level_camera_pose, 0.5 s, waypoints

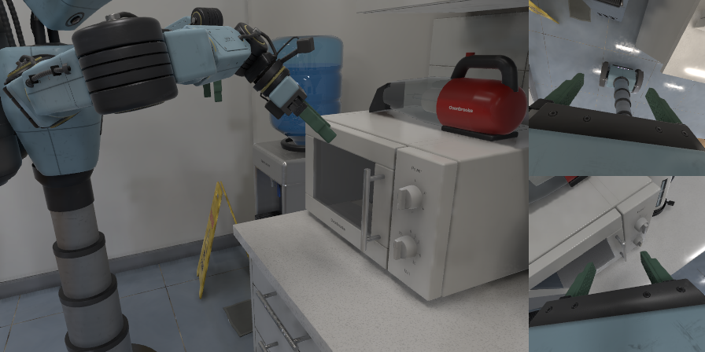R 108 161 729, 71 70 -5, -4 -3 -100, 80. L -159 149 1202, 0 100 0, 38 0 -92, 110. Camera 458, -1 32 95, 100 3 0
R527540432571570495496497400080 L460537551500600500538500408110

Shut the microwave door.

done
